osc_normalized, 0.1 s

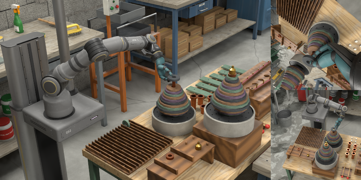R 433 378 250, 98 -20 -2, -1 0 -100, 6, tips 13 29 104, 19 47 105, 3 48 105. Base. Camera 1501 -949 1089, -62 63 -47, 73 68 -4

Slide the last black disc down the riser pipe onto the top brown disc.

[-0.001, 0.000, -0.012, 0.021, 0.083, 0.000, 1.00, 0.000, 0.000, 0.000, 0.000, 0.000, 0.000, 0.005, -0.010, -0.004, 0.000, 0.000, 0.000]
